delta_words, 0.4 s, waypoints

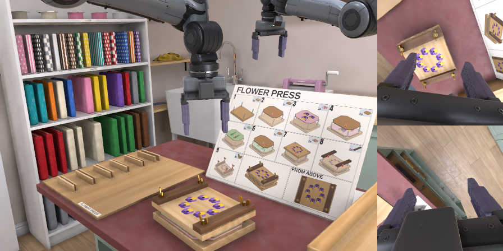R 291 87 1292, -1 99 16, 97 -3 24, 94. L 31 218 785, 0 100 1, 100 0 6, 80. Base. Camera 1286, -1 26 97, 100 4 0

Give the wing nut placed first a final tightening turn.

R right 0 L right 2 up 5 near 2 tipaway 0 B500500500
